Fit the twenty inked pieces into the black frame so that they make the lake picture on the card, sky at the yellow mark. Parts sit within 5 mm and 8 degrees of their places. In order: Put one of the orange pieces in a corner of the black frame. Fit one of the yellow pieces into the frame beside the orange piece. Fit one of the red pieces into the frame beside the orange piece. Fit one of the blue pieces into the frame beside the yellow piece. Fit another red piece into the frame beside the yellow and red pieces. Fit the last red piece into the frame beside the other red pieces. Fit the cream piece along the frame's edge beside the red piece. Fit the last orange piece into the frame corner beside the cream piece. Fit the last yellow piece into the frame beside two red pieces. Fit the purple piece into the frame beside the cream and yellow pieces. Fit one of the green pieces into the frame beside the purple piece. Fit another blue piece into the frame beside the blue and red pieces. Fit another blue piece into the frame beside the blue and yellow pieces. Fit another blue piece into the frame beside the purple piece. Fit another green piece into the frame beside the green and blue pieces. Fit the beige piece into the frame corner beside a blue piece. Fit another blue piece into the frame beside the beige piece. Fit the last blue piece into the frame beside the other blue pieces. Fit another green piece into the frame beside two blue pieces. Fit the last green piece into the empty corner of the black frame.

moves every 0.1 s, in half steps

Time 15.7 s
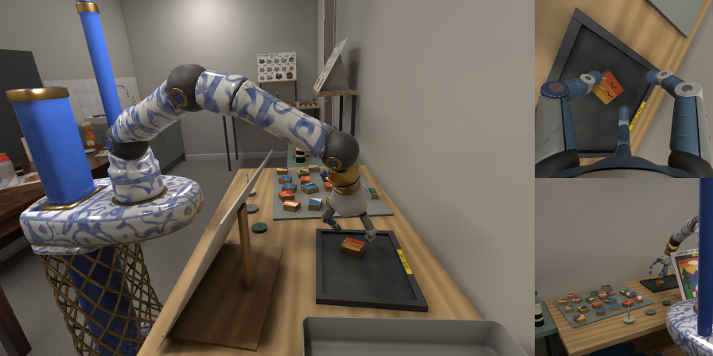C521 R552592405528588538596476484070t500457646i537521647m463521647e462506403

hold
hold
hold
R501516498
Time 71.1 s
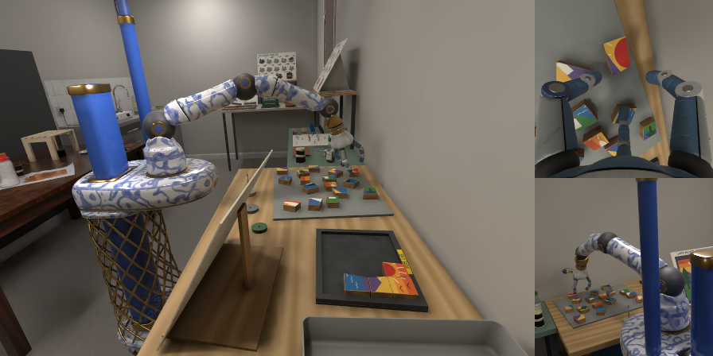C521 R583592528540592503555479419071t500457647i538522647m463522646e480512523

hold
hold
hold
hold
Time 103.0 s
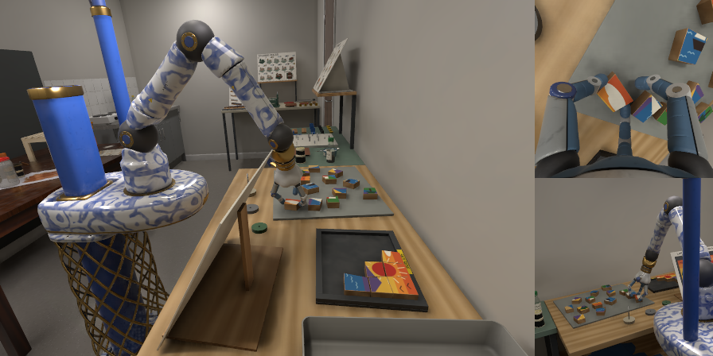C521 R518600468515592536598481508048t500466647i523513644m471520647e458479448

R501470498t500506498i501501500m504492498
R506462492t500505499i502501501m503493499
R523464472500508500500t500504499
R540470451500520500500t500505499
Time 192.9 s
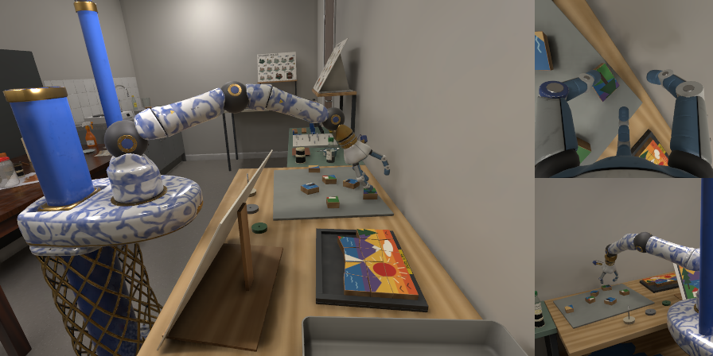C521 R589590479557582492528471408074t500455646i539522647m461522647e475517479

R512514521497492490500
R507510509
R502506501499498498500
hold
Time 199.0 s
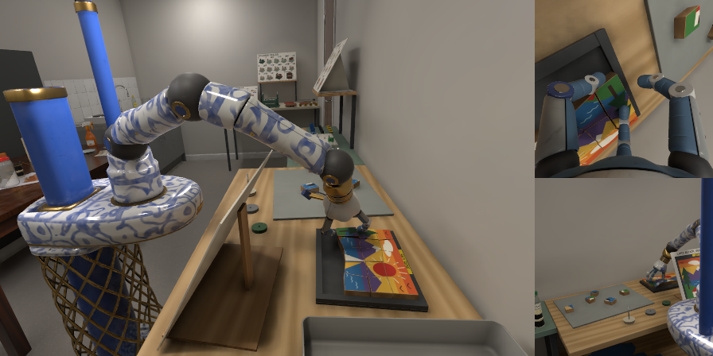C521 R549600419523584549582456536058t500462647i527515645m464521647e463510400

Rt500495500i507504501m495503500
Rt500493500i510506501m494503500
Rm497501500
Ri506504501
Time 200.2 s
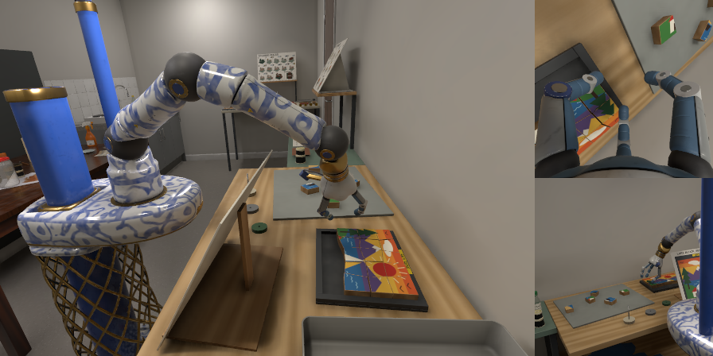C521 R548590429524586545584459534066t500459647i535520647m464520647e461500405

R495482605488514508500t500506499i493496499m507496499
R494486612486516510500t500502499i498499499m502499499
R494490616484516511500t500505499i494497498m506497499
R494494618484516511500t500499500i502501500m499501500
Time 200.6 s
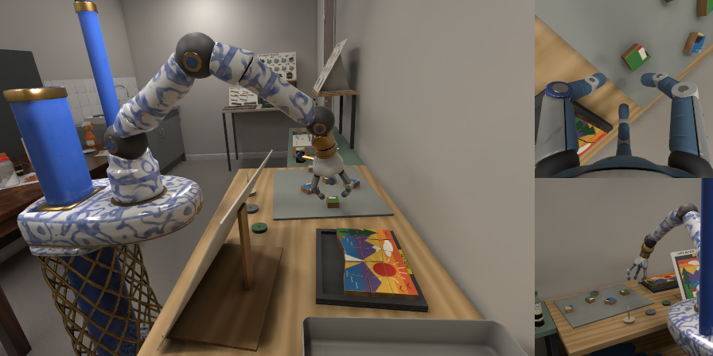C521 R547587454522592532591468528056t500464646i530518646m469518646e463489424

R496496618484518511500m498501501
R496496616484518511500
R494498616485516513500t500499501
R496502618485516513500
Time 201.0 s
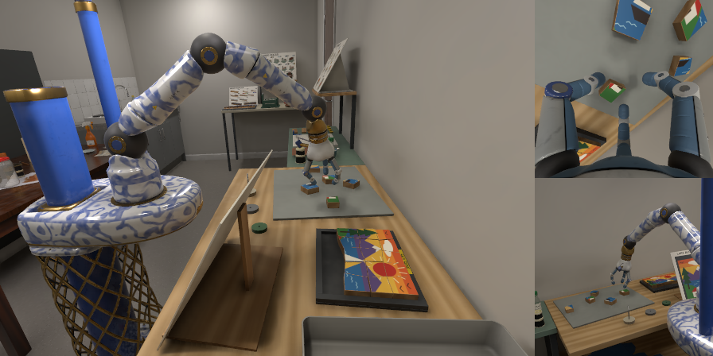C521 R546587480517597519596479518061t500462646i533519646m467519647e466487447

R496506616485518513500
R497506613485518513500
R497508607487518514500
R498512594487518514500
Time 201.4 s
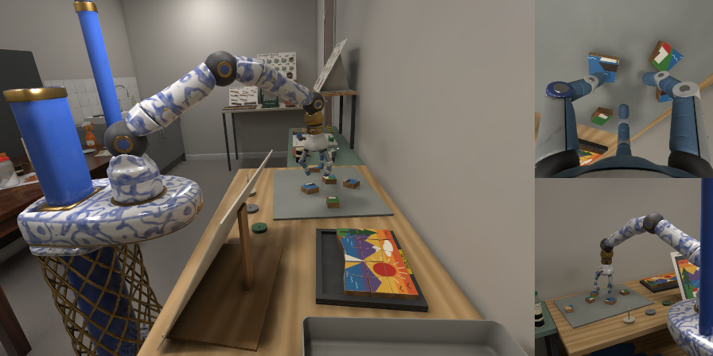C521 R545589504508599507599491506061t500462647i533519646m467519647e469496469

R498514580489518513500
R499516563491514511500
R501516546494510508500
R499516527497506505500
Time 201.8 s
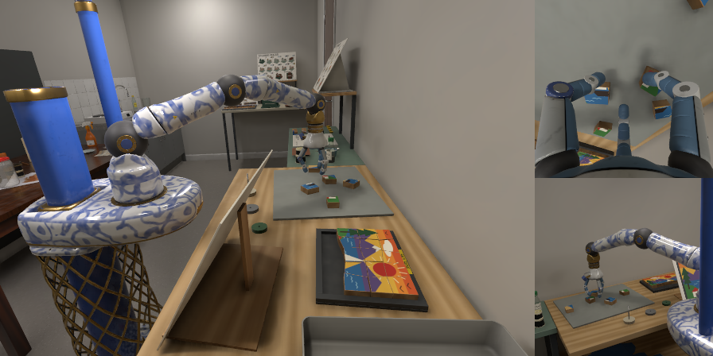C521 R545592517501600501600499497061t500462647i533519646m467519647e472512481

R499512511499504502500
R501506502
hold
R500500500
hold
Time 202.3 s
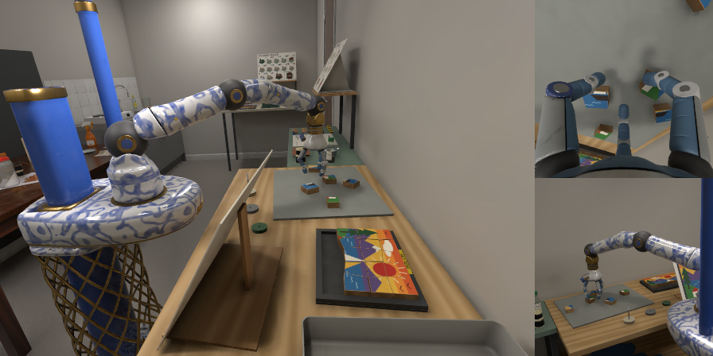C521 R544593518500600500600500495061t500462647i533519646m467519647e473515482

hold
B500505500
B500514500
B500524500
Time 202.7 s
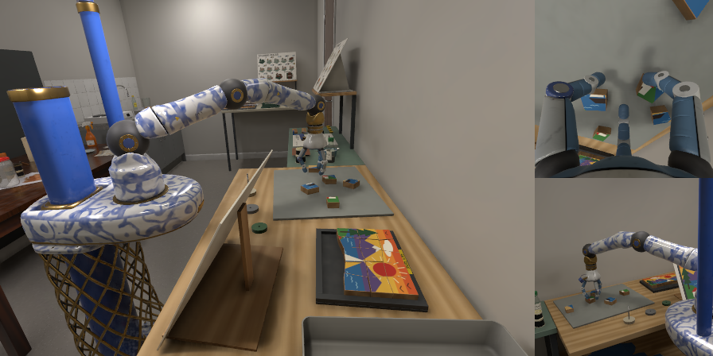C521 R545593522500600500600500495061t500462647i533519646m467519647e473515485

B500532499
B500537499
B500541500
B499543499
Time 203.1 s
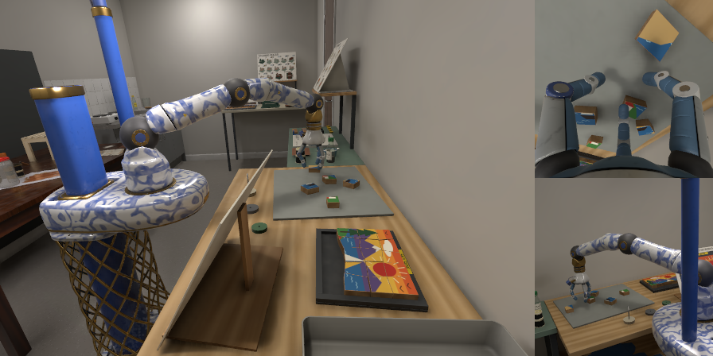C521 R546593539500600500600500495061t500462647i533519646m467519647e474515501

B499541499
B500537500
B500531500
B500523499
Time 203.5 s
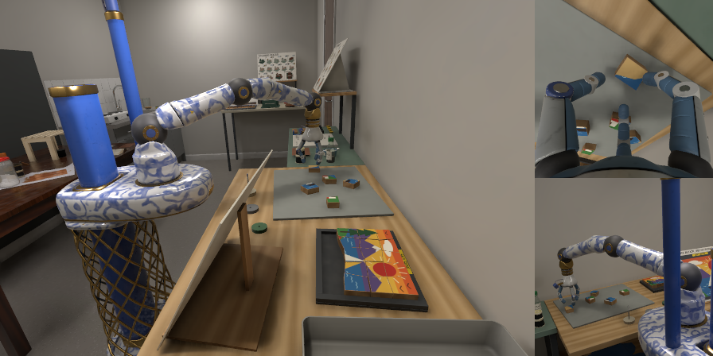C521 R547593554500600500600500495061t500462647i533519646m467519647e475515517

B500514500
hold
hold
hold
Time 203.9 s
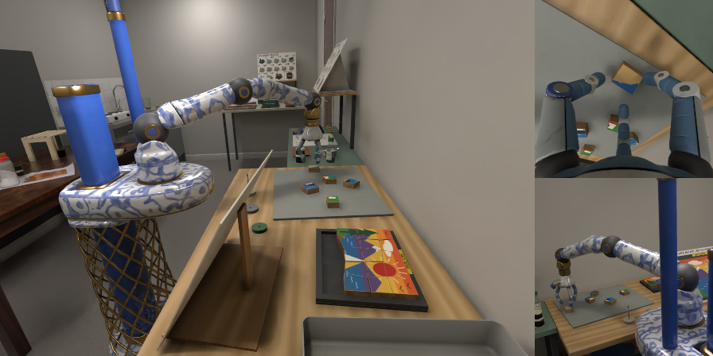C521 R547593556500600500600500495061t500462647i533519646m467519647e476515521

hold
R501514502
R502530501
R502536501
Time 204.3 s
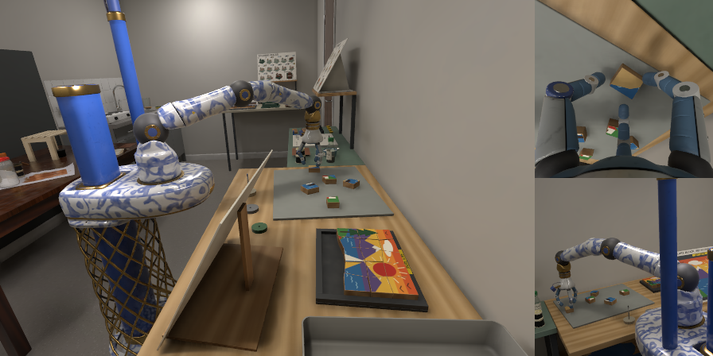C521 R548598556500600500600500495061t500462647i533519646m467519647e476518521

R500532500t500503500i498499501m503499500
R500524500t500509500i493496501m508496500
R500514500t500512500i490494500m510494500
R500506500t500503499i496498499m504498499
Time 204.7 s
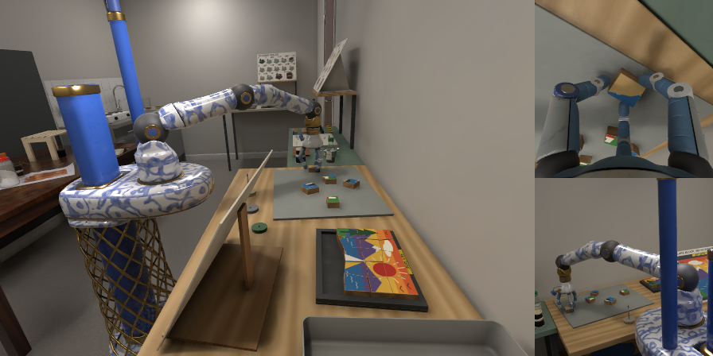C521 R548602556500600500600500495046t500471647i528515647m473515647e477521521

Rt500505498i493496497m507496497
Rt500504498i491496497m508496497
Rt500506498i491496497m509495497
Rt500504499
Rm509497498
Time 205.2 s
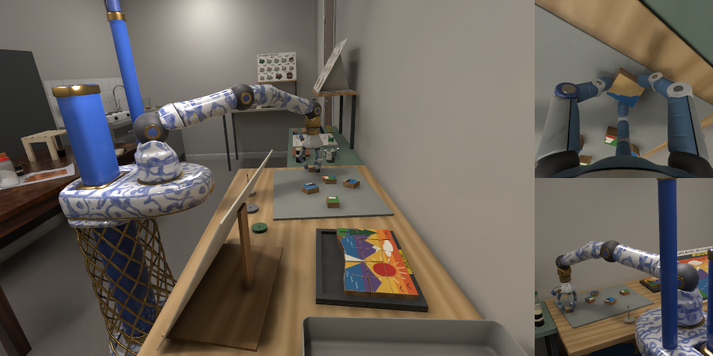C521 R548602556500600500600500495043t500473645i527514646m473514646e477521521

hold
hold
R500490500
R499480498
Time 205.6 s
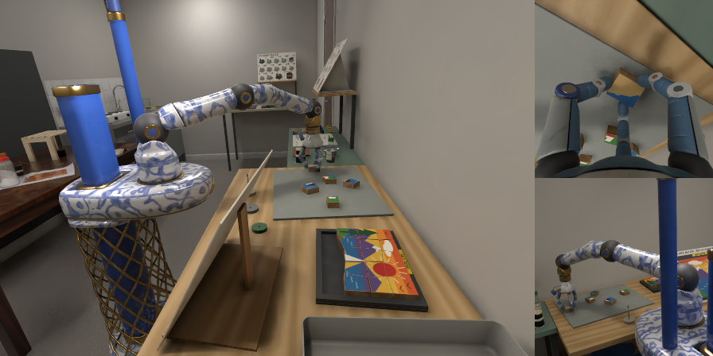C521 R548601556500600500600500495043t500473645i527514646m473514646e477520521

R499468496
R499460488m509497497
R495464462500494500500
R493472431500486500500
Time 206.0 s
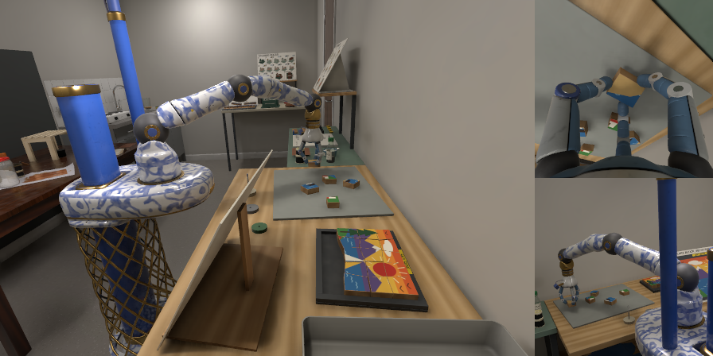C521 R547594550501600500600499499043t500473645i527514646m474514646e476512518

R490476407501478502500
R489478391501474502500
R488482381500470500500
R487484377500468500500m509498497
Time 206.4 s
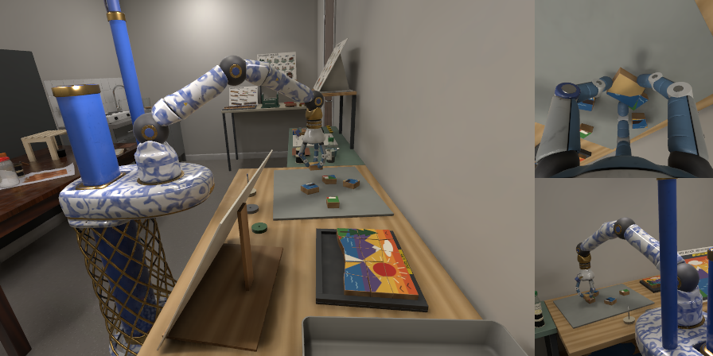C521 R545590525501600501598499519043t500473645i527514646m474514646e473497505

R487486377501468502500
R487488377499468502500
R487488377499468502500i491497497
R489490376501468502500
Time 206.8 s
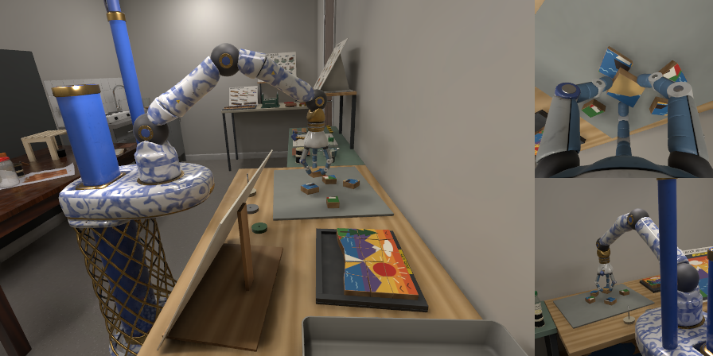C521 R542587497500600501590500543042t500473645i527514646m474514646e470490489

R489492374501468502500
R489492374498468501500
R487492377498468501500
R487494377501468502500
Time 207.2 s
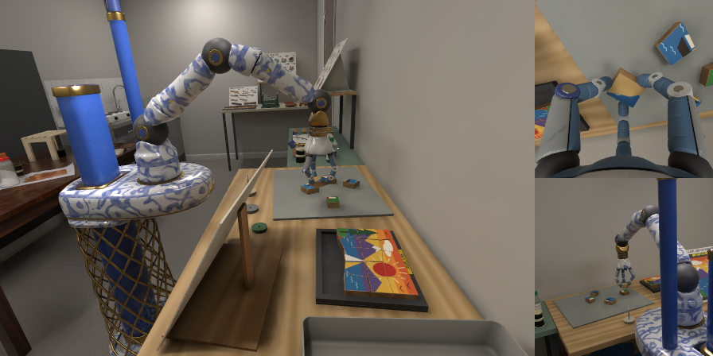C521 R539586469499600500577501564042t500473645i527514646m474514646e468487474

R489494374501468502500i490498497
R489496376500468500500
R487496377500468500500
R487498375498468501500
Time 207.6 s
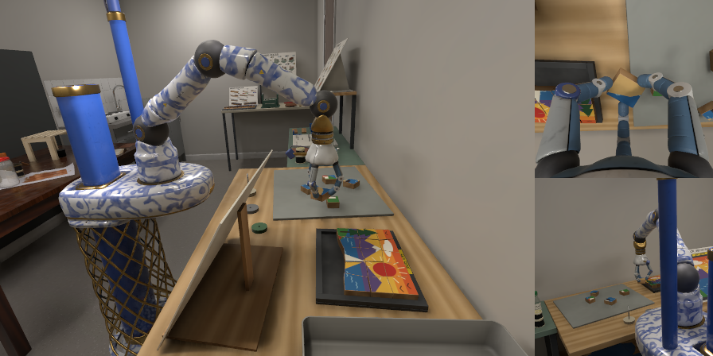C521 R536585441498600500558501581043t500473645i527514646m474514646e465490459

R489500374498470501500
R489500376500470500500
R488502379500468500500
R489504382498468499500
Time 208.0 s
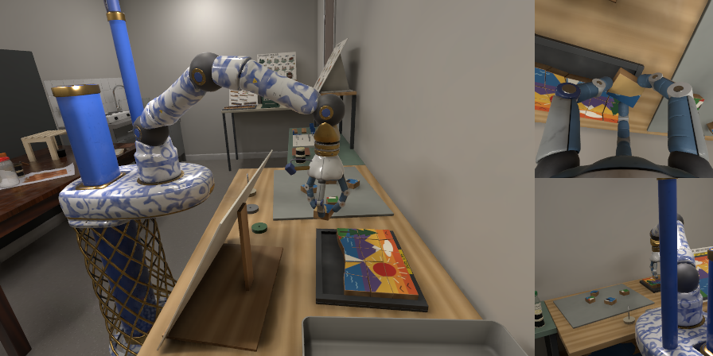C521 R534585414497600500537501593043t500473645i527514646m474514646e464498446

R491506396498468499500m510497497
R492508413498470501500
R493510431498474501500
R496510449499480498500i491498498
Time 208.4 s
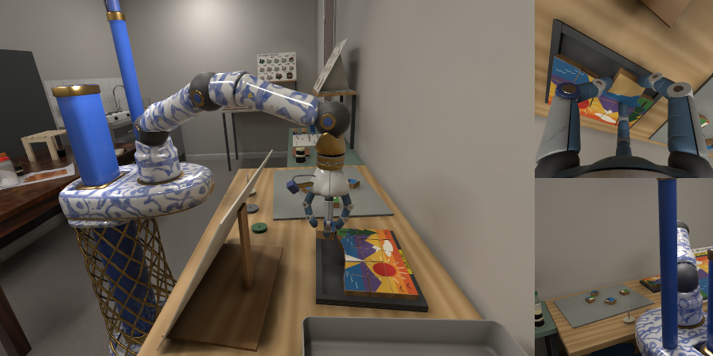C521 R532587396497600499516502599042t500473645i527514646m474514646e464510437

R497510470499488498500
R498510486498494501500
R500506494i490497497
Rt500502499
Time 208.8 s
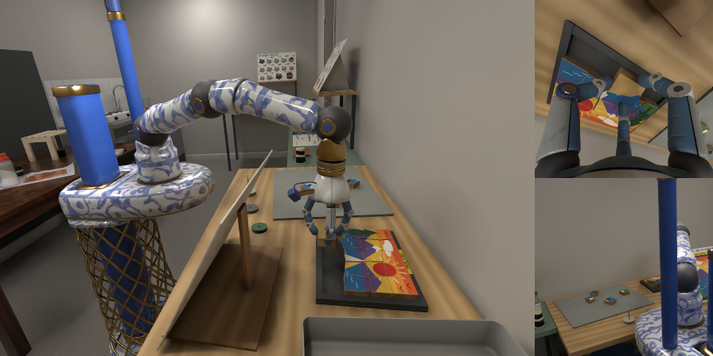C521 R532589392497600498511502599043t500474645i527515646m474514646e465514435

R500498500499500498500m510498497
hold
hold
hold
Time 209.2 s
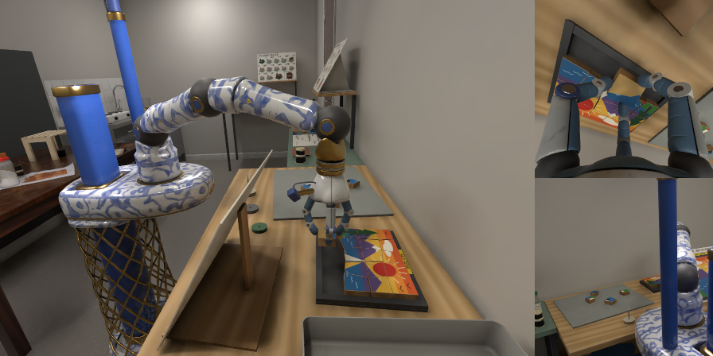C521 R532588392498600498511502599043t500473645i527515646m474515646e464513435

B500493500
B500480499
Ri490498497 B501469499
B501463499
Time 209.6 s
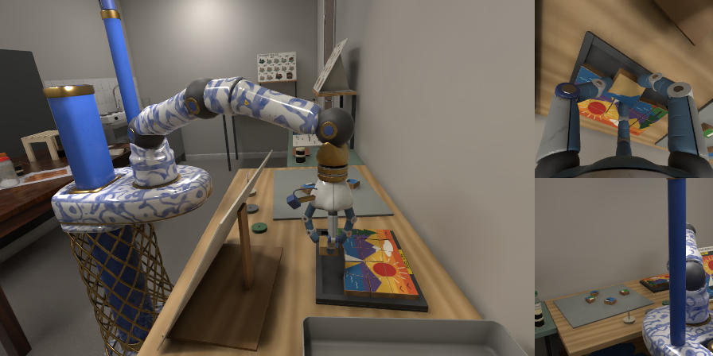C521 R531588382498600498512502599043t500473645i527515646m474515646e464513427

B501463499
B500468499
R501500502 B500478499
hold
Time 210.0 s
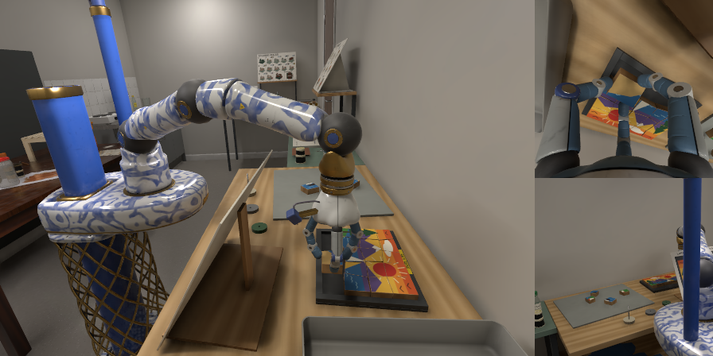C521 R530589369498600498512502599043t500473645i527515646m474515646e463513413

hold
Rt500502500
hold
hold
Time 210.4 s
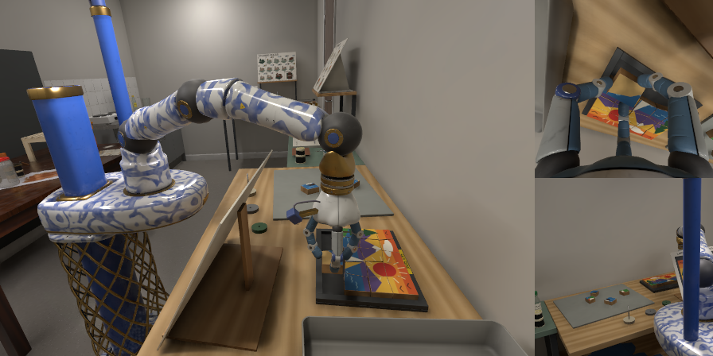C521 R530589370498600498512502599043t500473646i527515646m474515646e463513413

hold
hold
hold
R500506500
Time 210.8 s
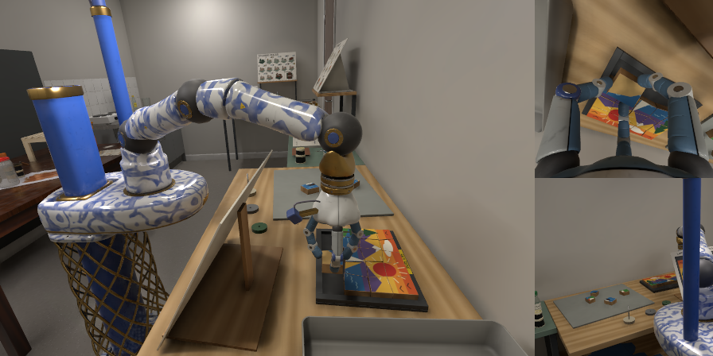C521 R530589370498600498512502599043t500473646i527515646m474515646e463513413

R500514500
R500524500
R500532500
R500526500
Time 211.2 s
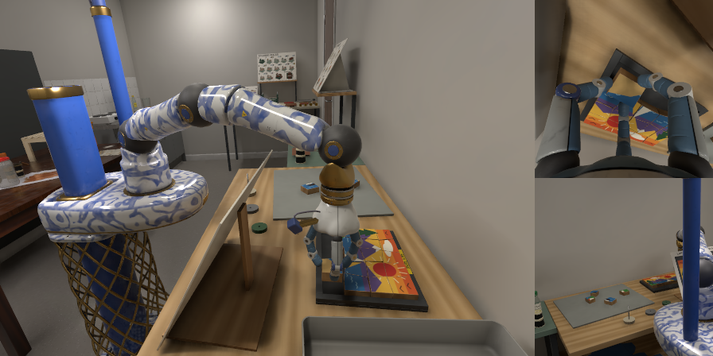C521 R530595370498600498512502599043t500473646i527515646m474515646e463515413

R500516500
R500506500m510497497
hold
hold
R500502500498500501500
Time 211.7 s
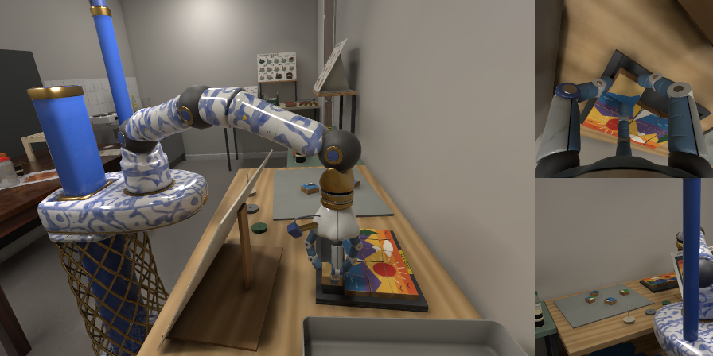C521 R530596370498600498512502599043t500473646i527515646m474515646e463516412

R500506500
R500512500498500501500
R502516499
R504512499
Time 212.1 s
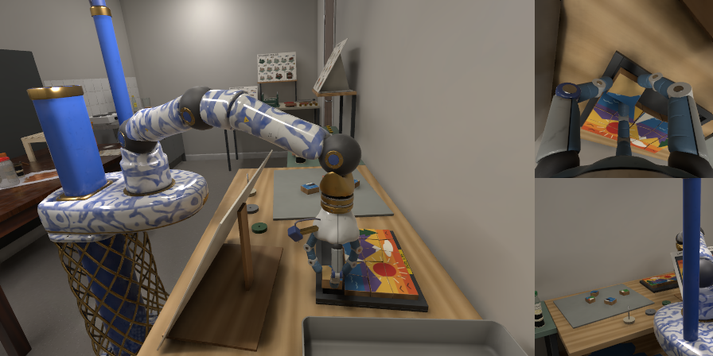C521 R530599370497600497512504599043t500473646i527515646m474515646e464517413

R506508498501500496500
R501508498503500482500
R493510498506500471500
R489508497506500471500
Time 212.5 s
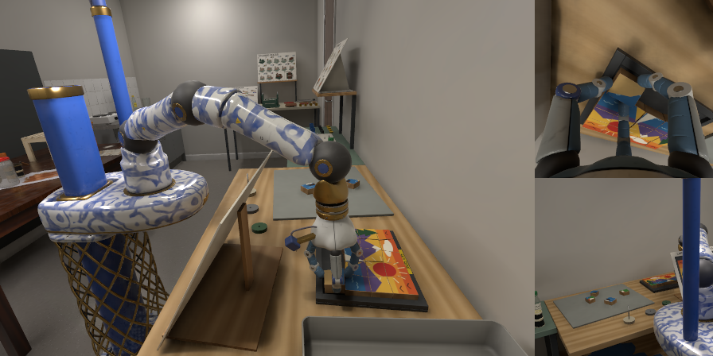C521 R531601369509600499512500599043t500473646i527515646m474515646e459512409

R491504497506500477500i492499498m507498498
R494502495t500501500i497500500m502499500
R499500496t500499500i501500500m499500500
Rt500498500i501500500m499501500
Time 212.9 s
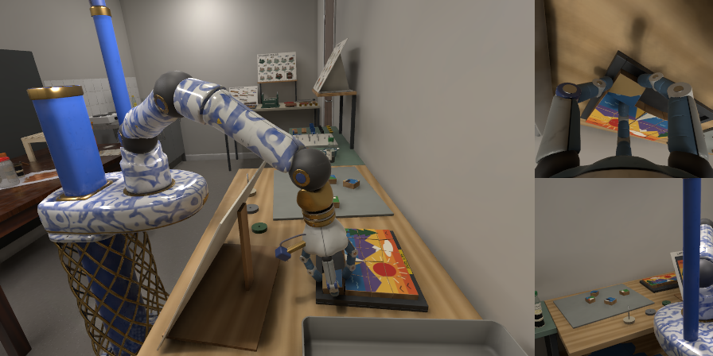C521 R530602368519598501512496599044t500473646i528515647m473515646e454509406

Rt500497500i502501500m499501500
Rt500497500m498502500
Rt500494500i503503500m496503500
Rt500494500m497502500
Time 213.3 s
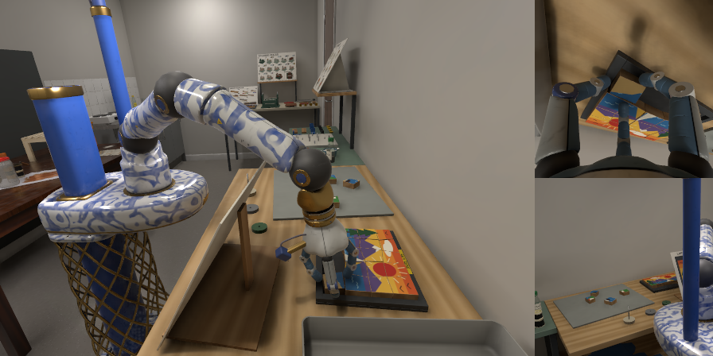C521 R530602368519598502512496599051t500469646i530516647m471517646e454509406

Ri501502500
R500498500t500498501
R500492500t500499501
R501484502
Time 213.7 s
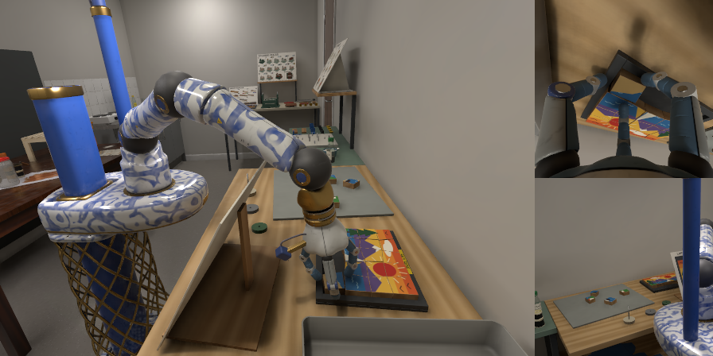C521 R530601368519598502512496599056t500464647i531518647m469518646e454508406

R503474510
R509468522t500497500i502501500m498502500
R517470545501498498500t500496500i504502500m496502500
R524478568501496498500i503502500
